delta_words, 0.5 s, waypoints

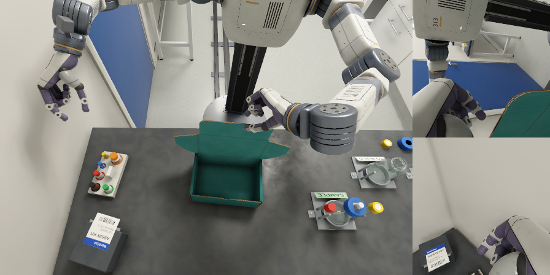R -324 479 322, 32 77 -56, -87 0 -50, 22, tips 15 21 124, 15 73 126, 7 43 74, -10 40 66, -21 39 59. L 116 492 309, -64 76 6, -9 0 -100, 14, tips 15 -26 124, 16 -67 125, 6 -44 75, -10 -40 67, -21 -39 60. Base. Camera 1638, 1 89 46, 100 -1 0

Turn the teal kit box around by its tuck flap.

R right 0 open 1t500500500i500500500m500500500r500500500l500500500 L left 19 down 21 tipaway 0 close 10t500493500i500507500m500500500r500500500l500500500
